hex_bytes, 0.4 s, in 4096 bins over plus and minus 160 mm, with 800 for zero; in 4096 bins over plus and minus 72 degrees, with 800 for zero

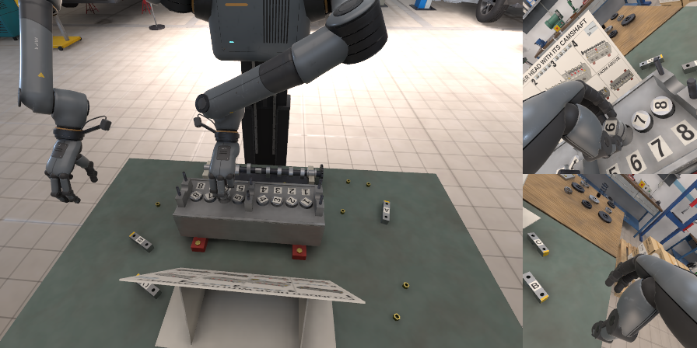R -500 519 492, 0 100 -1, -26 -1 -97, 61, tips 16 8 124, 27 85 125, 6 85 125, -13 40 66. L -119 542 507, 1 100 0, 10 0 99, 27, tips 17 -26 123, 26 -70 125, 6 -70 125, -14 -42 56. Base. Camera 704, -1 69 72, 100 2 0

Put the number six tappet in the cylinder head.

8008008008008008005E7800800800800800800800800800800800800801807814800800800DEB800800800800800800800800800800800800800800800
